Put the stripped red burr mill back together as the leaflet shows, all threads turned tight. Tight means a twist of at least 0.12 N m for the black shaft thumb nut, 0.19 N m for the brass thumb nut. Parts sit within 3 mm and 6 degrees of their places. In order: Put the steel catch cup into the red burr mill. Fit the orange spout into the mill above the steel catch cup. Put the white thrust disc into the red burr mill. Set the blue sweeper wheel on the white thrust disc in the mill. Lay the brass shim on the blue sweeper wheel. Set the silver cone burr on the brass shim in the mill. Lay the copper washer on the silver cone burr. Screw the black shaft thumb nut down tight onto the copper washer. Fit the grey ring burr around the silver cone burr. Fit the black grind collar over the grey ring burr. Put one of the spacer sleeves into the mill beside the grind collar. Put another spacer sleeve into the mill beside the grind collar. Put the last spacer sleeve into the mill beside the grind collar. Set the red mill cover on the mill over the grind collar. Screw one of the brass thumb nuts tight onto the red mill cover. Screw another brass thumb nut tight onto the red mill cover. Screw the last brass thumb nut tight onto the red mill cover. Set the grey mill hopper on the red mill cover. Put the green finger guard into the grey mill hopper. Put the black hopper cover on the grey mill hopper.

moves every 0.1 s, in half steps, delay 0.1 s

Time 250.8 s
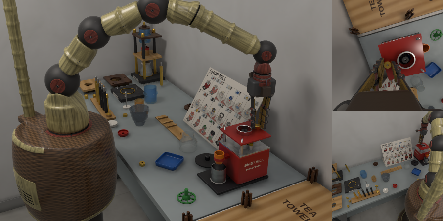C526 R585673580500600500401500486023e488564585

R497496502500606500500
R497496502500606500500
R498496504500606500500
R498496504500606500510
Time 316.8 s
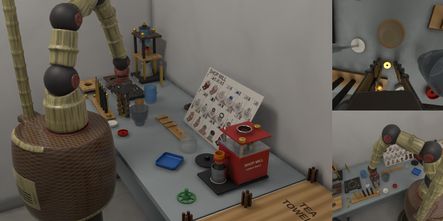C526 R445722709501600500562500421038e426562659

R501498497
hold
hold
hold
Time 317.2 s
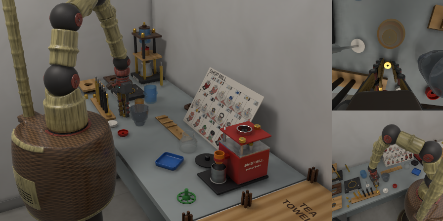C526 R445722709500600500562500421024e426562659

hold
R501482497500500500492
R501464497
R502438496500498500500
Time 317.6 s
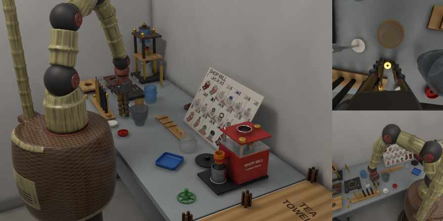C526 R445720709501600500562500422024e426562659

R506420491500496500500
R516408480500492500500
R526408466498486501500
R539414453498478501500
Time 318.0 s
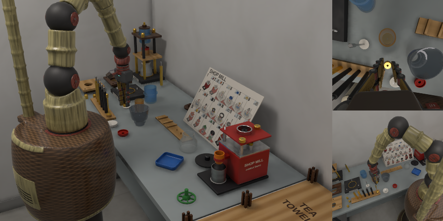C526 R447707707501600501564500424024e424552650

R548422442498472501500
R556430435500468500500
R558436431500464500500
R560444427497462499500
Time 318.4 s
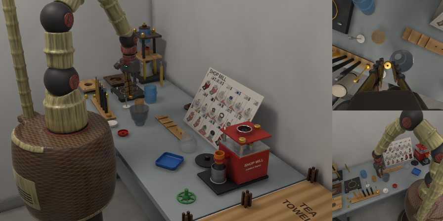C526 R458689694500600501580501440024e425541635

R562450426497462499500
R563454425499462498500
R565456424499462498500
R565456424499462498500
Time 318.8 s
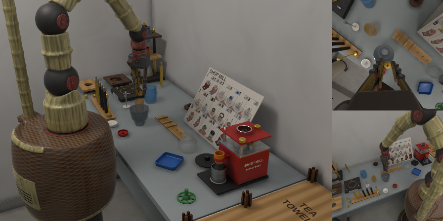C526 R470679679500600501593501464024e426535622

R564458422497462499500
R566462421497462499500
R568464422499462498500
R567466420499462498500
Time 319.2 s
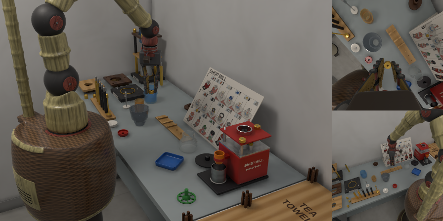C526 R484670663499600501600501491024e426532612

R567468420498462497500
R567470420498462497500
R569470419499462498500
R569472419497462499500
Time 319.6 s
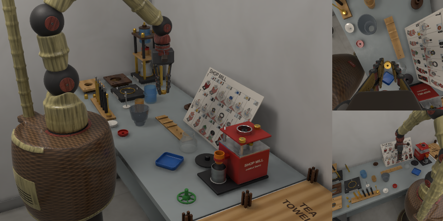C526 R498664647500600501598500519024e427530605

R569476419497462499500
R569478419499462498500
R569478419499462498500
R569480419499462498500
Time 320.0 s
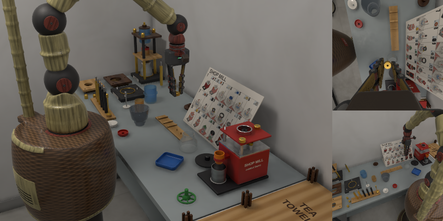C526 R510660632499600501591500542024e432530601

R567484420499462498500
R568486417498462497500
R568488417498462497500
R568492417497462499500
